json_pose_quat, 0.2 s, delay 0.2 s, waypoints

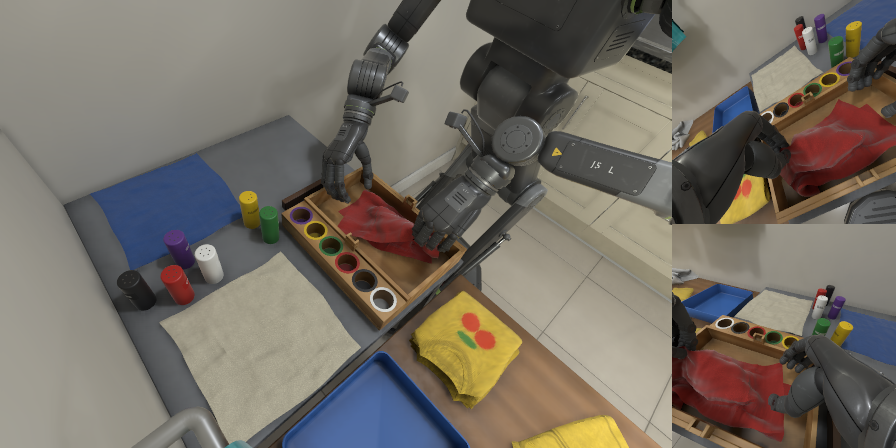R 423 30 86, -9 49 -87, 98 17 -1, 50, tips 14 15 124, 21 79 125, 4 79 125, -13 80 122, -28 81 110. L 373 190 99, -4 -14 -99, -98 -17 7, 0, tips 15 -47 121, 17 -59 126, 4 -53 124, -12 -51 122, -28 -53 109. Base. Camera 755 425 608, -37 -50 -78, -86 50 8
{"right": {"position": [0.423, 0.030, 0.086], "rotation": [0.201, -0.621, -0.739, -0.164], "gripper": 0.050, "thumb": [0.014, 0.015, 0.124], "index": [0.021, 0.079, 0.125], "middle": [0.004, 0.079, 0.125], "ring": [-0.013, 0.080, 0.122], "little": [-0.028, 0.081, 0.110]}, "left": {"position": [0.373, 0.190, 0.099], "rotation": [0.069, 0.765, -0.639, 0.029], "gripper": 0.000, "thumb": [0.015, -0.047, 0.121], "index": [0.017, -0.059, 0.126], "middle": [0.004, -0.053, 0.124], "ring": [-0.012, -0.051, 0.122], "little": [-0.028, -0.053, 0.109]}, "base": [0.000, 0.000, 0.000]}

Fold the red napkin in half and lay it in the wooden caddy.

{"right": {"position": [0.421, 0.038, 0.084], "gripper": 0.051, "thumb": [0.015, 0.014, 0.124], "index": [0.021, 0.080, 0.125], "little": [-0.028, 0.082, 0.110]}, "left": {"position": [0.371, 0.191, 0.103], "rotation": [0.075, 0.765, -0.639, 0.039], "thumb": [0.019, -0.068, 0.109], "index": [0.020, -0.039, 0.117], "middle": [0.005, -0.048, 0.122], "ring": [-0.012, -0.052, 0.122]}}
